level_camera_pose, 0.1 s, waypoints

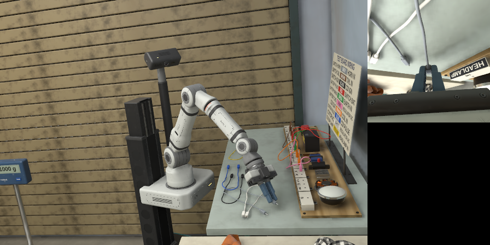R 251 672 1322, 27 76 -59, 91 0 41, 11. Base. Camera 1534, -3 25 97, 99 12 0
R563668581527576441591500541011 B500500500

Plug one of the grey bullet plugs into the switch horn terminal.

R562652582526576441591500541000 B501500500
